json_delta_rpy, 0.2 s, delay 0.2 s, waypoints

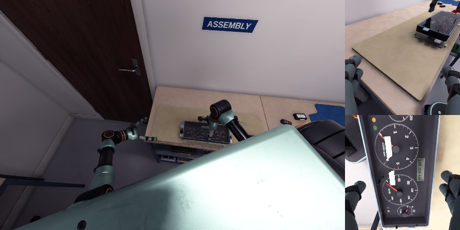R 344 -340 90, 0 0 -100, 89 -46 0, 122, tips 0 -70 145, 12 70 147, -12 70 147. L 478 -5 78, 15 -89 -42, -99 -16 0, 126, tips 0 75 145, 12 -74 147, -12 -74 147. Base. Head -20 60. Camera 115 -24 828, 47 -17 -87, -34 -94 0

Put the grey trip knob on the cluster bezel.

{"right": {"position": {"x": -7.0, "y": -7.6, "z": 1.5}, "rotation": {"roll": 0.0, "pitch": 0.2, "yaw": 0.0}, "grip": 0.79, "thumb": {"thumb_x": 0.0, "thumb_y": 11.4, "thumb_z": 0.2}, "index": {"index_x": 0.0, "index_y": -12.5, "index_z": 0.1}, "middle": {"middle_x": 0.0, "middle_y": -12.5, "middle_z": 0.1}}, "left": {"position": {"x": -0.4, "y": 0.0, "z": 0.1}, "rotation": {"roll": 0.0, "pitch": 0.2, "yaw": 0.1}, "thumb": {"thumb_x": 0.0, "thumb_y": 0.3, "thumb_z": -0.1}}, "base": {"forward": -0.1, "left": 0.0, "turn_left": 0.0}, "head": {"pan": 0.1, "tilt": 0.0}}
